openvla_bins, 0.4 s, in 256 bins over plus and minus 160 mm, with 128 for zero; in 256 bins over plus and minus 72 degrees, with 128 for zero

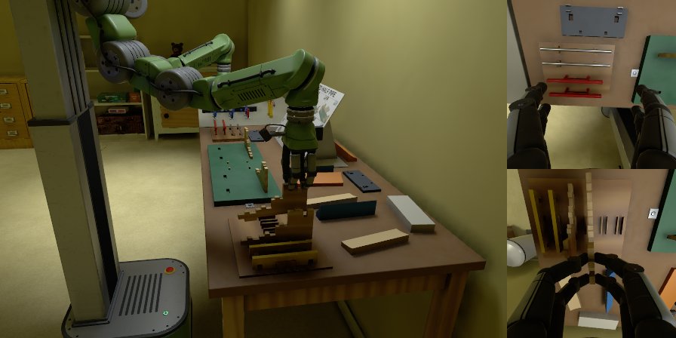R 103 33 835, 0 93 37, -20 -36 91, 2, tips 19 -9 145, 18 9 146, -18 10 145, -18 -8 146. L -128 -279 1575, -1 93 37, 17 37 -91, 126, tips 18 74 147, 18 -74 147, -18 -74 147, -18 74 147. Base. Camera 1259, 0 -93 -37

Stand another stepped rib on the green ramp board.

106 61 175 121 98 111 0 128 128 128 128 128 128 128 128 128 128 128 128 128 128 128 128 128 128 255 128 128 128 128 128 128 128 128 128 128 128 128 128 128 128
